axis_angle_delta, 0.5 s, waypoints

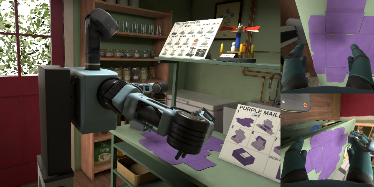R 379 -170 118, 0 71 -71, 0 71 71, 112, tips 19 -66 131, 19 66 131, -19 66 131, -19 -66 131. L 455 67 107, 0 0 -100, 100 0 0, 112, tips 19 66 131, 19 -66 131, -19 -66 131, -19 66 131. Base. Camera -263 -915 518, 51 84 -18, 86 -51 4

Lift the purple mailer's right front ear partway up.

right position: -0.1 -0.1 -3.1; gripper: 7.7; thumb: 0.0 2.2 0.0; index: 0.0 -2.1 0.0; middle: 0.0 -2.1 0.0; ring: 0.0 2.1 0.0
left position: 2.2 -1.1 -8.6; rotation: 0.72 -0.69 0.01 0.5; index: 0.0 0.0 0.0; middle: 0.0 0.0 0.0; ring: 0.0 0.0 0.0
base: 0.0 0.0 0.0
